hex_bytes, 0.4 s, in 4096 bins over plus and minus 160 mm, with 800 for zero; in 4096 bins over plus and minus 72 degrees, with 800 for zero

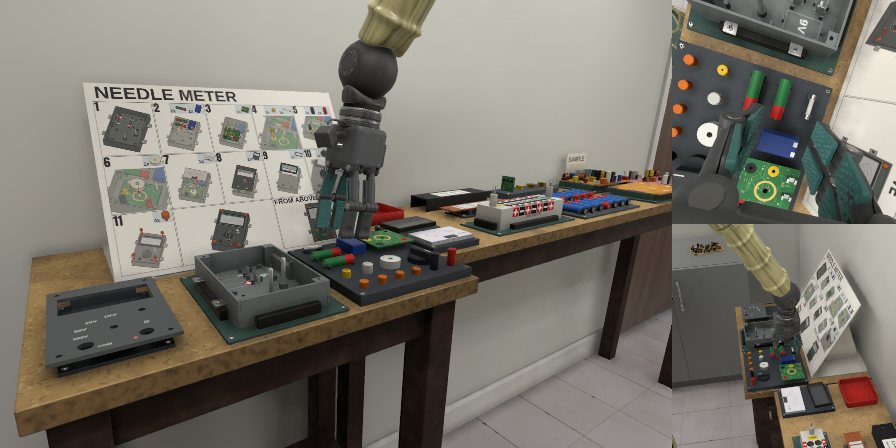R 13 170 644, -15 99 -9, -55 0 84, 57. Camera 219, 0 26 97, 100 -2 0

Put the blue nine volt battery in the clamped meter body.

7E27F38B67FD80080E7E3
